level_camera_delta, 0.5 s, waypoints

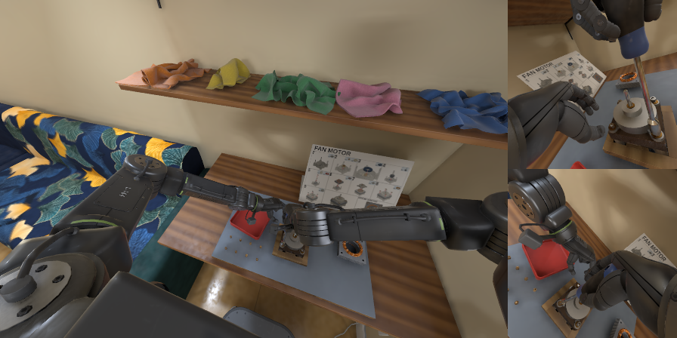R 106 510 252, -7 100 -4, 7 5 100, 20, tips 13 22 105, 21 53 105, 5 56 105, -8 36 47, -18 35 43. L 107 616 332, 42 89 -18, -87 33 -37, 26, tips 12 -20 104, 20 -59 106, 5 -58 105, -8 -34 55, -18 -33 50. Base. Camera 753, 0 71 70, 100 0 0

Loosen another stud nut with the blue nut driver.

R500503496498408500485t500510498i499496499m501495498r500499500l500500500 L500500500500500500501t500500500i500500499m500500500r500500500l500500499 B500500500
